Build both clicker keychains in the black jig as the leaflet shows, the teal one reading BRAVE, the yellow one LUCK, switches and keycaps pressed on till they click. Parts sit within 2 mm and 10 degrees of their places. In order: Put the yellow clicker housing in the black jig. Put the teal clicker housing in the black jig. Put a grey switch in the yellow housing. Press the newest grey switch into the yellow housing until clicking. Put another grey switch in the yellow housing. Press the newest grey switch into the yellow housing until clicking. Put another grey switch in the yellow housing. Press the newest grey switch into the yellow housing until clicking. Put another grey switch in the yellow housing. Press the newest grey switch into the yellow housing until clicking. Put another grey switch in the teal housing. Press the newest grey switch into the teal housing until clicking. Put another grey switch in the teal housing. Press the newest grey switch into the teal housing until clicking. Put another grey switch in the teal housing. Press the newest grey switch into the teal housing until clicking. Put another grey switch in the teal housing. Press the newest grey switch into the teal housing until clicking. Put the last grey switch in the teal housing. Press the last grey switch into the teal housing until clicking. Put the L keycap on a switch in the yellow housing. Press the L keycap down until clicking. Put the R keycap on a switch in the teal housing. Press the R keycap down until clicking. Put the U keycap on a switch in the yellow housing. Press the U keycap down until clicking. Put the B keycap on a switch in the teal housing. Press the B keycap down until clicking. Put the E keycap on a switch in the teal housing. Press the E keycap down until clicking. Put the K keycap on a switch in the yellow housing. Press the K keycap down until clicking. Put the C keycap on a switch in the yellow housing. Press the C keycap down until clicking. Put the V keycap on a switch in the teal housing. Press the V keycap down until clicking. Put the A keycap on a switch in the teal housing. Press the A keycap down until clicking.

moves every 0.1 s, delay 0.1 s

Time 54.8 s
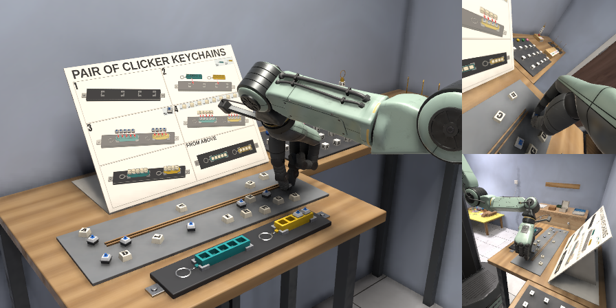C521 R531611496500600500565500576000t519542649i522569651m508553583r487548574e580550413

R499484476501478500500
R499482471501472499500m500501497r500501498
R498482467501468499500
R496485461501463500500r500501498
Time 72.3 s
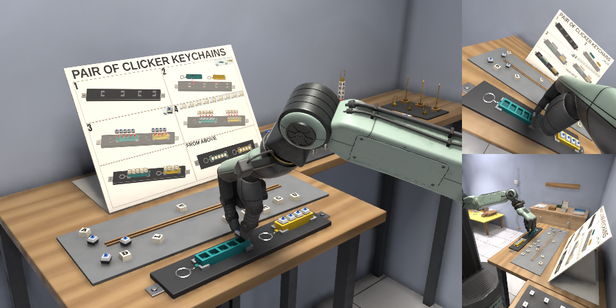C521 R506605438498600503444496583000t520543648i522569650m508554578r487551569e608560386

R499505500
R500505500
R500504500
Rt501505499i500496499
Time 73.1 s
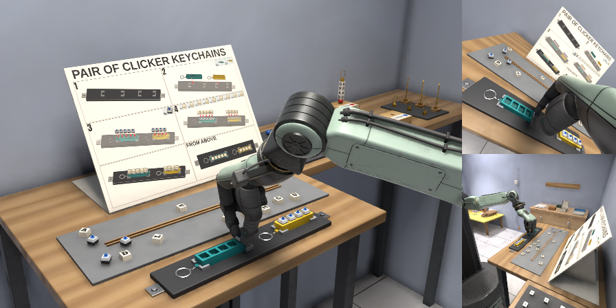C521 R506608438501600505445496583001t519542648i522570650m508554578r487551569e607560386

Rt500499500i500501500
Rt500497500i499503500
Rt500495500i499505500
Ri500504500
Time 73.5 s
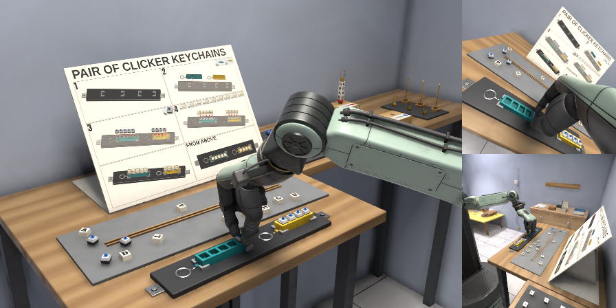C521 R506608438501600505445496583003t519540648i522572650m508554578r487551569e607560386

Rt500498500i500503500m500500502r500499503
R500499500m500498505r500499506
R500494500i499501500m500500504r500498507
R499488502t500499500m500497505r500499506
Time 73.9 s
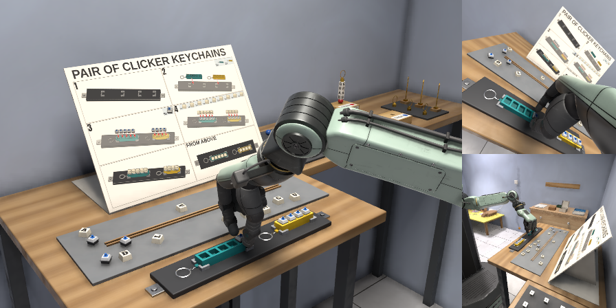C521 R506608438501600505445496583009t519536648i521576650m508552581r487549573e607560386

R496488506m500498505r500499504
R494491510500501500500m500499504r500500503
R494496511
R495500509m500501502
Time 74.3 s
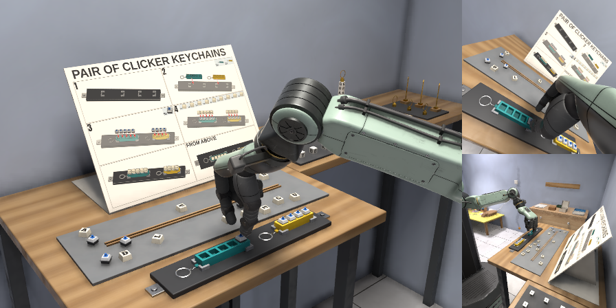C521 R504603440500600505445496584008t519536648i521577650m508550586r487548579e605560387

R497503505m500501502
R500505501
R501509500m500501502
R501512500
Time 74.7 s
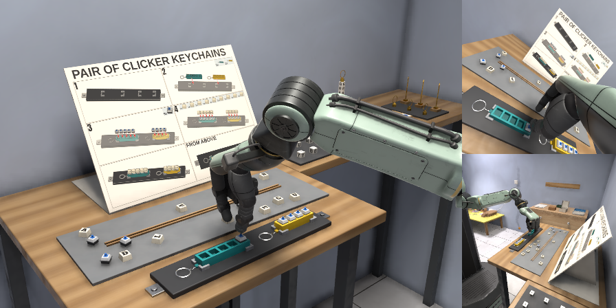C521 R503604443500600505446496584009t519536648i521577650m508551588r487549579e603559388

R501512500
Rt501500501
hold
hold
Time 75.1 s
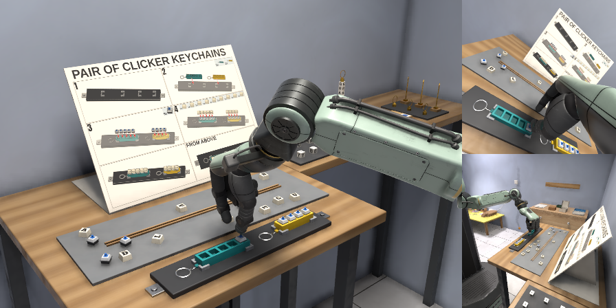C521 R502605443500600504445496584009t518536648i521577650m508552590r487549579e603559388

R502503500t502499501
R500496500501499500500t503499501
R490495498501496500500
R478497494500492500500t500499500
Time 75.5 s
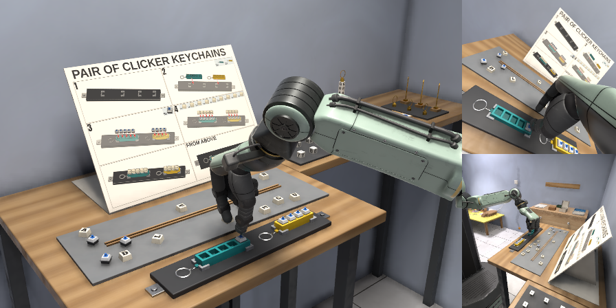C521 R502604443501600504445497583009t520536649i521577650m508552590r487549579e603559388

R461499489499486500500t499500500
R446499486499480500500
R435500484498477500500t499501500
R432501483498476500500
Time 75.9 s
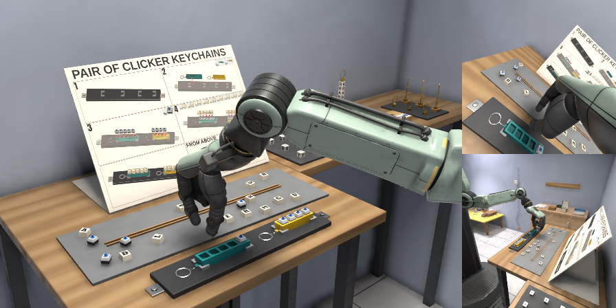C521 R487603438500600504429498570010t520535649i521577650m508552590r487549579e592558392

R435502483498476501500
R443504484498478501500
R456505488498484501500
R470505493499489501500
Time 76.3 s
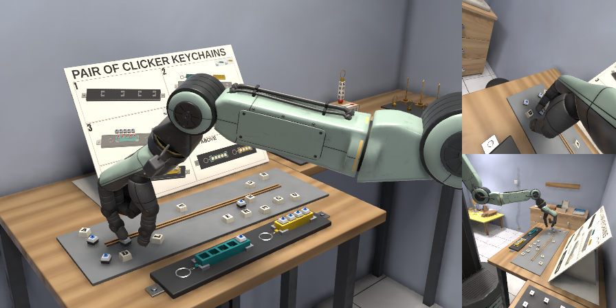C521 R459605430501600501409501541009t519536649i521577650m508552590r487549579e570550397

R485503496499494502500
hold
R500499500500500501500
hold
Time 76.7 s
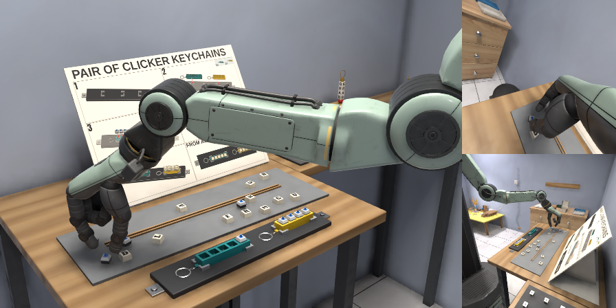C521 R450606428500600500405500532009t519536649i521577650m508552590r487549579e563546399

R500501500
R500505500
R500509500
R500510500
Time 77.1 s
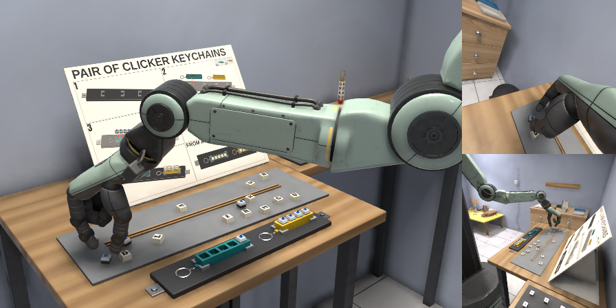C521 R450607428500600500405500532009t519536649i521577650m508552590r487549579e563546399

R500509500
R500507501
R500504500t500502500i500499500
R500501500t500506500i500495500
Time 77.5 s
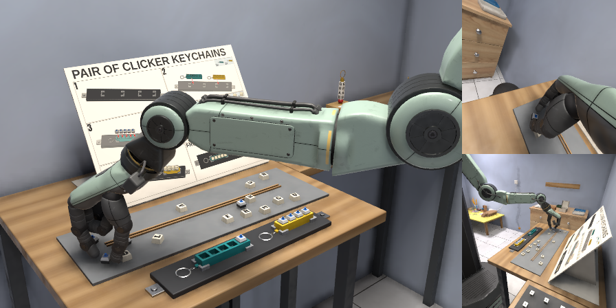C521 R450611428500600500405500532009t519536649i521577650m508552590r487549579e562546399

Ri501495500
Rt500506500i501495500
Rt500506500i501495500
Rt500502499i500498499
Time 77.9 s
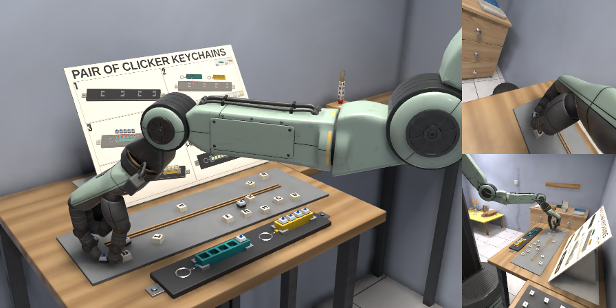C521 R450611428500600500405500532002t519541649i521572650m508552590r487549579e562546399

Rt501505498i501495498m500500497r500500498
Rt501506497i501494498m500499496r500500496
Rt501507498
R500499500m500500496r500500496
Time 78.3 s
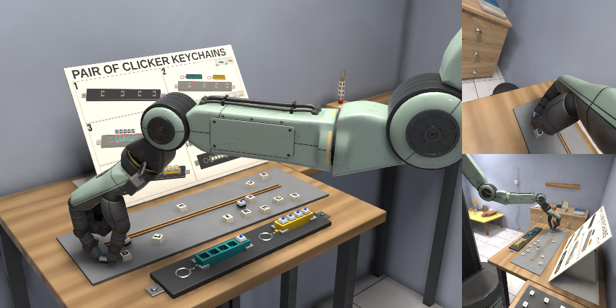C521 R450611428500600500405500532000t520543649i522570650m508552587r487549577e562546399

R501498500m500500496r500500497
R500496500m500500496r500500497
R501494500m500500496r500501497
R509491501500504500500
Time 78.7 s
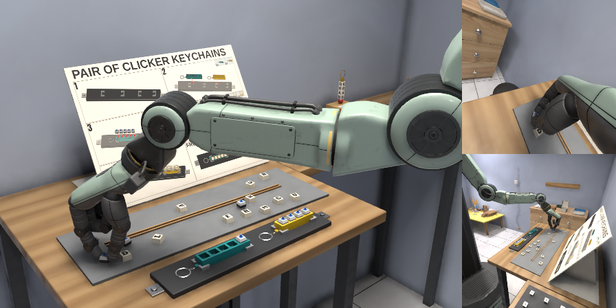C521 R450611428500600500405500532000t520544648i522570650m508552583r487549573e563546399

R521490503500508500500
R536490505500513501500m500501498r500501498
R550492506501518501500
R561496507501521500500
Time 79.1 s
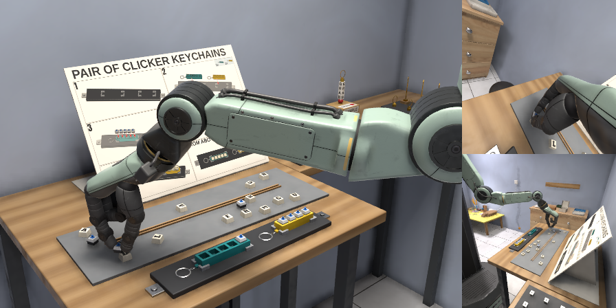C521 R462606430499600500411499546000t520544648i522570650m508553579r487550570e577553395

R566499508501524500500
R565501508501524500500
R560501507501522500500
R548501506501518499500
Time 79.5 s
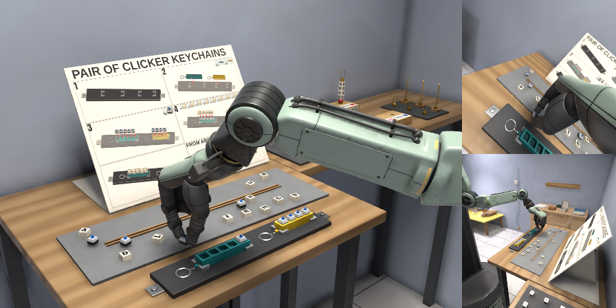C521 R490605433497600502432497573000t520544648i522570650m508553578r487550569e600559389

R533501504501512499500
R517501503501506499500
hold
R500501500500501498500
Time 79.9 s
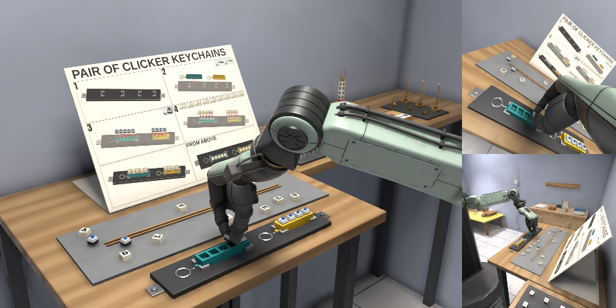C521 R502605435497600503444496583000t520544648i522570650m508553578r487550569e606560387

hold
hold
R501500499501501499500
R501500499503503498500
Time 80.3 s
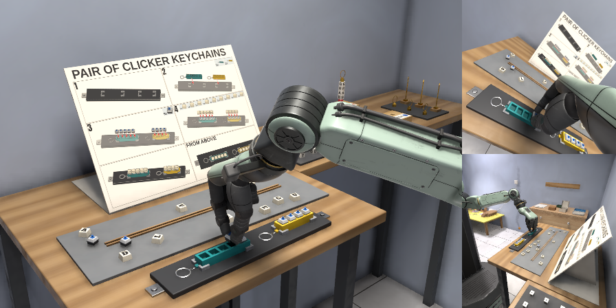C521 R502605435499600503445497583000t520544648i522570650m508553578r487550569e605560387

R500502499503503498500
R499504499502502498500
R500505499
R500505499
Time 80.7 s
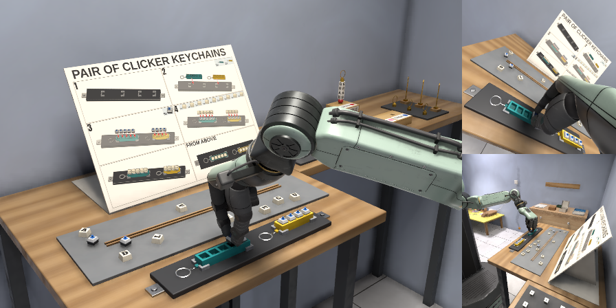C521 R502607435502600507448495585000t520544648i522570650m508553578r487550569e604559387

R500503500
R500501500t500504499i500495499
R500501500t500501500i500498500
Rt500499500i500501500
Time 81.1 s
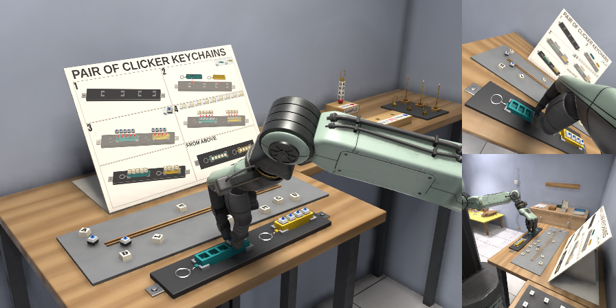C521 R502608435502600507448495585000t520543649i521571650m508553578r487550569e604559387

hold
Rt500499500i500501500
Rt500499500i500501500
Rt500497500i499503500
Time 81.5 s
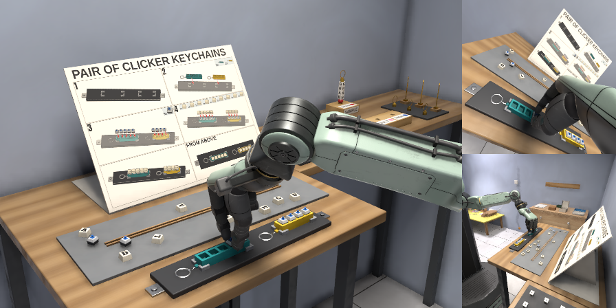C521 R502608435502600507448495585001t520542649i522572650m508553578r487550569e604559387

Rt500493500i499506500m500500502r500499503
Rt500492500m500499506r500499506
Rt500496500i500502500m500500505r500499507
R500499500r500499506
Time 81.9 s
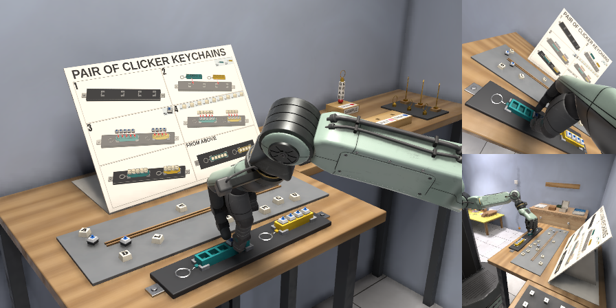C521 R502608435502600507448495585009t519536649i521577650m508552581r487549572e604559387

R500493501t500501500m500500503r500499504
R499488502
R496488507m500500503r500500502
R494491511m499500503r500500501
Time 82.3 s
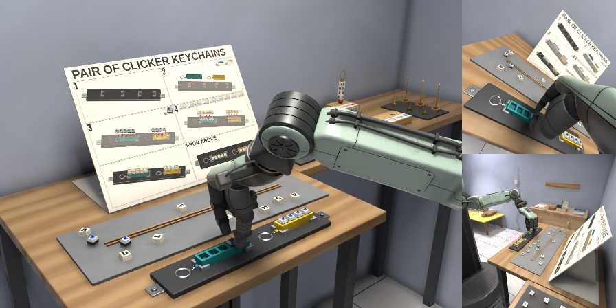C521 R502605435502600507448495585010t519535649i521577650m508552585r487548579e604559387

R494495512
R495500509m500500503
R497503505
R499505501
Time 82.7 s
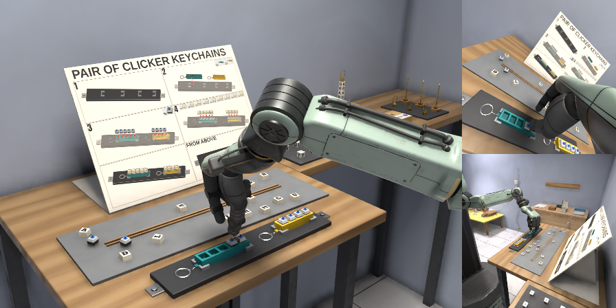C521 R499603440502600507448495585010t519536649i521577650m508552589r487548580e600559389

R500509500
R501512500
R501512500
R501512500
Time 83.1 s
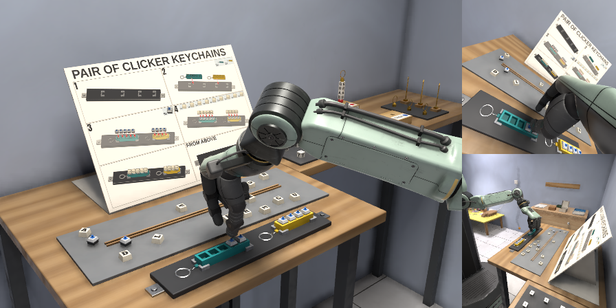C521 R499604440501600507448495585009t518536648i521577650m508552590r487548580e599559389

Rt502499501
Rt503499501
R502510501
R502503501t504498502
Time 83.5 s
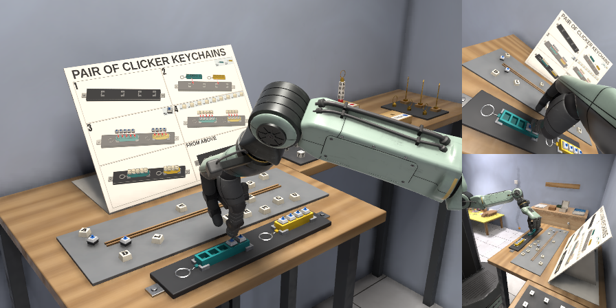C521 R499604439502600506448496585008t517537648i521577650m508552590r487548580e599559389

R500496501
R492495501501498500500t503497501
R482497501500496501500t500499500
R469499502499492501500t499501499
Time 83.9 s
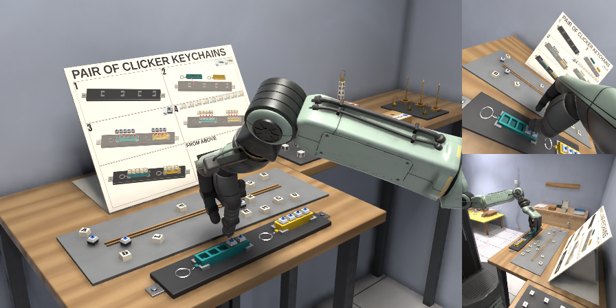C521 R497603440502600506446496584011t521535650i521577650m508552590r487548580e598559389

R456499503499489500500t498503499i500498500
R445499504498487500500
R439500503498485501500
R438499503498485501500
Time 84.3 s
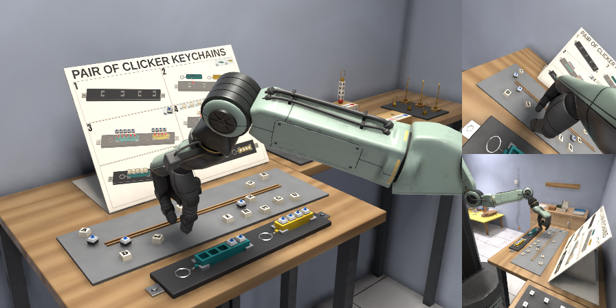C521 R476603441502600504432498574008t520537649i521575650m508552590r487548580e584555393

R440499503498485501500
R447501504498486502500
R454505503498488502500
R463506502498491501500
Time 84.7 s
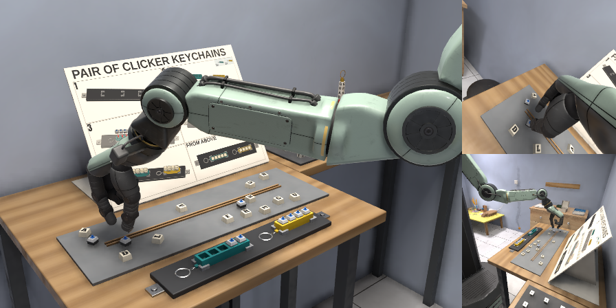C521 R451604442501600501418500557007t519537649i521575650m508552590r487548580e562545401

R474505501499494501500
R485503501500496502500
hold
R500499500500500501500
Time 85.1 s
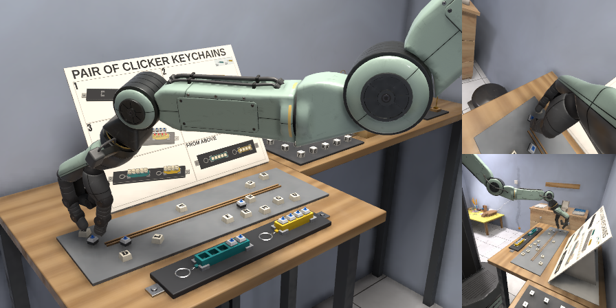C521 R441606442501600500413500550007t519537649i521575650m508552590r487548580e551537405

hold
hold
R499504500
R500509500
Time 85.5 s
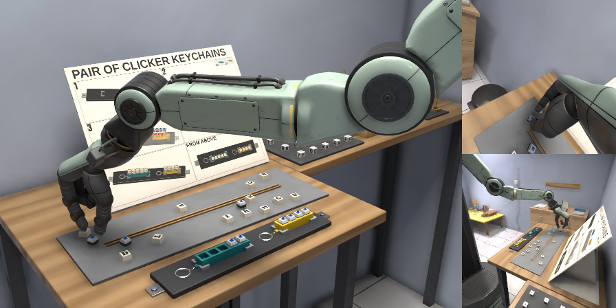C521 R441606442500600500413500550007t519537649i521575650m508552590r487548580e551537405

R500510500
R500510500
R500507500
R501505500i500499500
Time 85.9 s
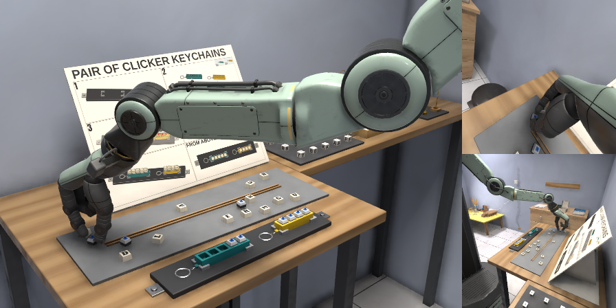C521 R441611442500600500413500550007t519537649i521575650m508552590r487548580e550536405

R500502500t500503500i500495500
Rt500504500i500494500
Rt500505500i501494500
Rt500505500i501494500
